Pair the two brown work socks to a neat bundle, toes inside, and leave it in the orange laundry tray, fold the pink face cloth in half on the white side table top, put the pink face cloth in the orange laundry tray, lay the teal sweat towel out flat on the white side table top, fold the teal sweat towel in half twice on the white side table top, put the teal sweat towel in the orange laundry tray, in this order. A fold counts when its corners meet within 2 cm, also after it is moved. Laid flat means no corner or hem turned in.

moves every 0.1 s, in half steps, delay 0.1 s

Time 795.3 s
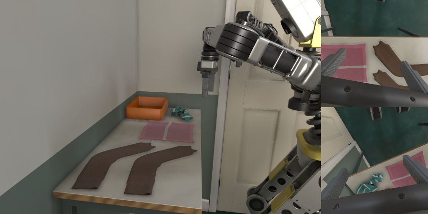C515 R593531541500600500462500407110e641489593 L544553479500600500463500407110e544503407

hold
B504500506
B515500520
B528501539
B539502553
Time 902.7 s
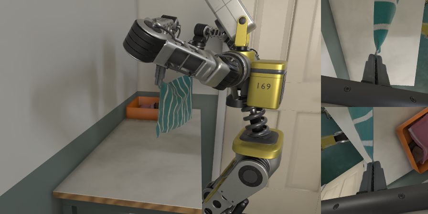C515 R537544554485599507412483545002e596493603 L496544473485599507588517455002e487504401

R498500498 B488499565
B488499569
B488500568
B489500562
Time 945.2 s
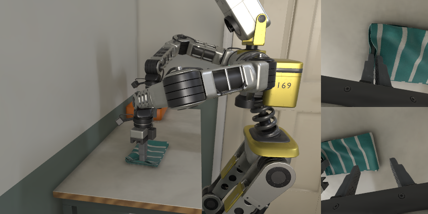C515 R489583489499600497518503598061e521506553 L483607446500600500532500595005e510530383

L500500498
hold
hold
hold
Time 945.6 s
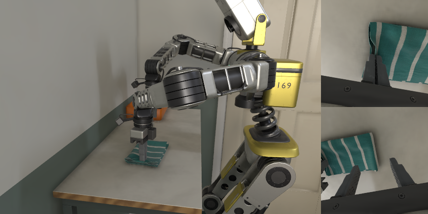C515 R489583489499600497518503598061e521506553 L483607445500600500532500595002e510530383

L499500496
L501498494
L500496492
L500494492500500500510
L499496494500500500505
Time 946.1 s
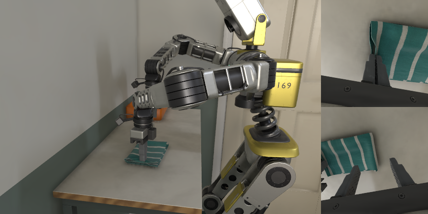C515 R489583489499600497518503598061e521506553 L483607444500600500532500595002e511530382

L500498500500500500506
hold
L501496506500500500512
L503488503
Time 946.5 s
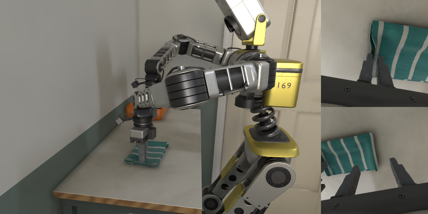C515 R489583489499600497518503598061e521506553 L483606444500600500532500595010e511529382

L504476501500498500519
L508460490500494500500
Re500500500 L513448483500492500527e519474475
L518448471500488500500e528474469
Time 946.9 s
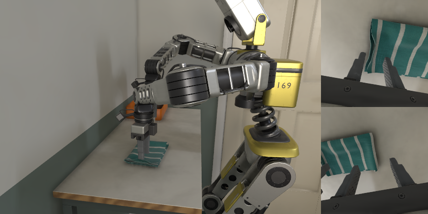C515 R489583489499600497518503598061e521506553 L484601444500600500531500595036e512527380

L523454464500486500516e535480464
L521464465500486500500
L516472472500488500500
L509486486
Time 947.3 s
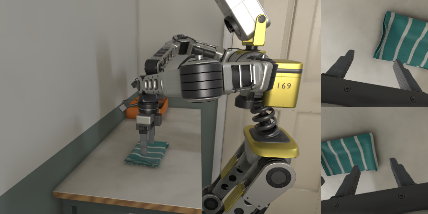C515 R489583489499600497518503598061e521506553 L488591437500600500522500598079e519523373

L503494495
hold
hold
R501520494 L505488487
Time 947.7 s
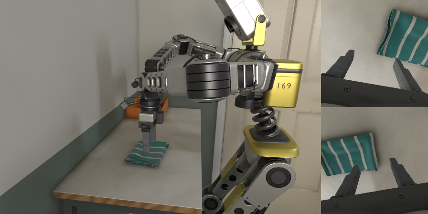C515 R489583489499600497518503598061e521507553 L489589435500600500519500598079e521523371

R503542487 L510474471
R504564481500502500500 L515460458
R503576479 L518456453
R504582481500502500500 L516462460
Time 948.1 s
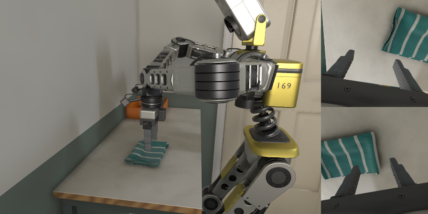C515 R490589488499600497518503598061e519511550 L490586431500600500519500598079e526522367

R503578487 L512474471
R501564494 L505486485
R500548498
R500532500 L500500498
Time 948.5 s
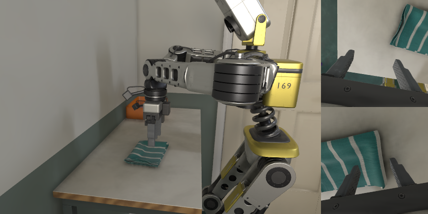C515 R490607484500600497519503598061e517520545 L493578423500600500519500598079e533522363

R500518500500500500493
R500510498 L500500500
R499510494502500500485
R498510490
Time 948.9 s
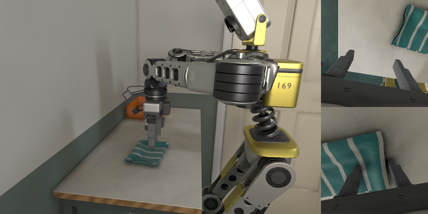C515 R490611484499600496519504598054e517523544 L493578423500600500519500598079e533522363

R499510488502500500490
R498510484502500500490
R498512484502500498490
R500512484502500498490
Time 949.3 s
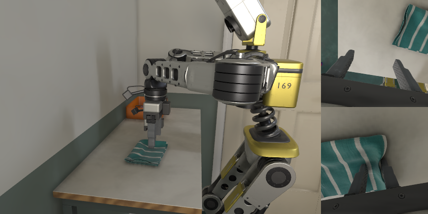C515 R489610481499600496519504598029e517523542 L493578423500600500519500598079e533522363

R500512484502500500490
R501512485500500500491
R500512490500500500495
R501512494502500498495
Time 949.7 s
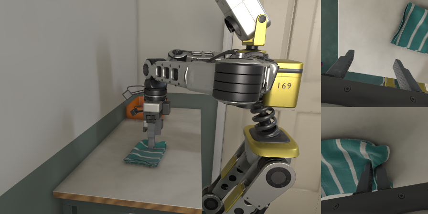C515 R489610478499600496520504598011e516524539 L493578423500600500519500598079e533522363

R502512498502500498495
hold
hold
hold
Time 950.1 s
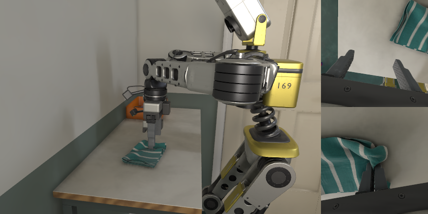C515 R489610477499600497520504598004e516524538 L493578423500600500519500598079e533522363

R502512500500500500490
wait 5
L498502498
hold
hold
hold
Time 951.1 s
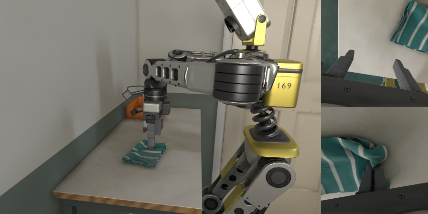C515 R489610477499600496520504598004e516524538 L493578423500600500519500598079e533522363

R501490496
R500464490
R496434482
R497414478502498500500
R494406475504496499500
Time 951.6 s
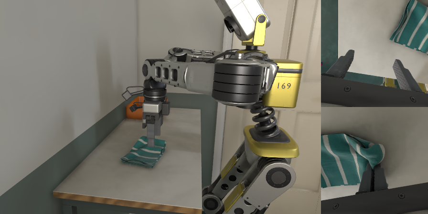C515 R489606475499600496520504598003e517520538 L493578423500600500519500598079e533522363

R493406471
R494408475504498499500
R497410484504496499500
R500412500
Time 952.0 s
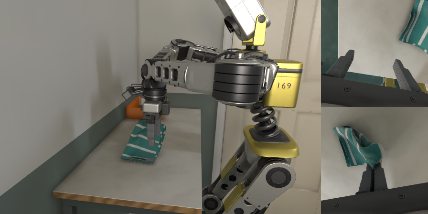C515 R487583469499600499518501598003e518511533 L493578423500600500519500598079e533522363

R503414516
R505428523
R505446521
R503470514
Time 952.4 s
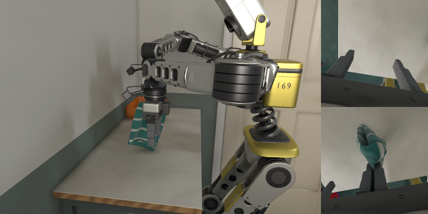C515 R488566471499600499517501599003e520502536 L493578423500600500519500598079e533522363

hold
hold
hold
hold
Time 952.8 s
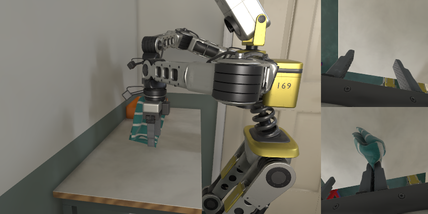C515 R488562473500600500517500599003e521500537 L493578423500600500519500598079e533522363

hold
R498502500
hold
hold
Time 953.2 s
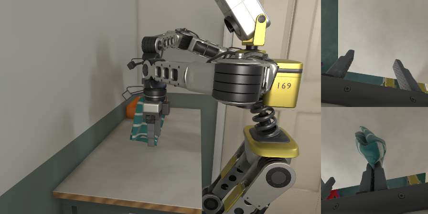C515 R488562473500600500517500599003e521500537 L493578423500600500519500598079e533522363

hold
hold
hold
hold
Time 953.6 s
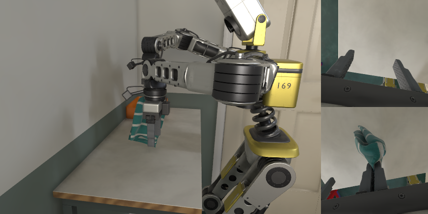C515 R488562473500600500517500599003e521500537 L493578423500600500519500598079e533522363

hold
R497494523e504488518
R493490551
R490484576
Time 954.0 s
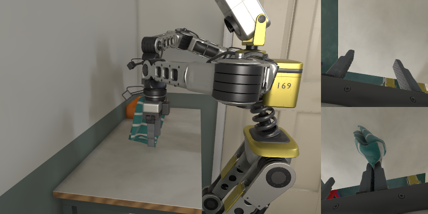C515 R488562475500600500517500599003e521499539 L493578423500600500519500598079e533522363

R489482589
R487480597
R487480599
R487480599
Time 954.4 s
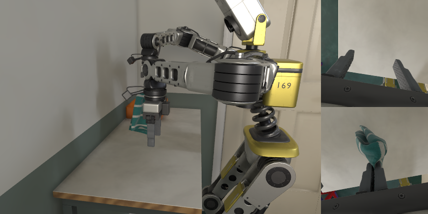C515 R486558493499600499517501599003e524497554 L493578423500600500519500598079e533521363

R485480600
R486482602
R488486601502500500500
R487492599
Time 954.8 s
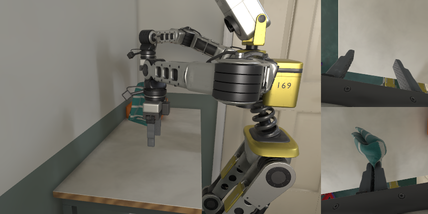C515 R483554511500600499517501599003e530497569 L493578423500600500519500598079e533521363

R485494600
R486496602
R486498602e530508542
R486498602e529506537
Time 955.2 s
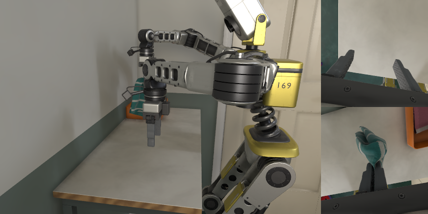C515 R480552535500600500517500599003e537499580 L493578423500600500519500598079e533521363

R486496602e528506533
R486496602
R488496601
R487498599
